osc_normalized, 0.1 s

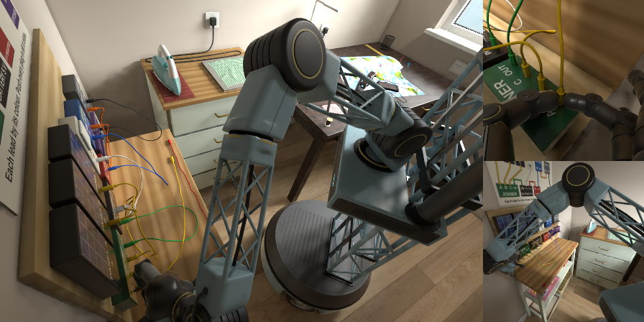R 550 633 862, 72 -7 -69, -58 47 -66, 5, tips 0 -18 159, 30 93 176, 0 10 161, -30 94 176. Base. Camera 335 702 1519, 18 -64 -75, -92 -37 10

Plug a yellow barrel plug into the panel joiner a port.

[0.007, -0.004, -0.011, 0.043, -0.037, 0.055, 0.89, 0.000, 0.000, 0.000, 0.000, 0.000, 0.000, 0.000, 0.000, 0.000, 0.000, 0.000, 0.000, 0.000, 0.000, 0.000]
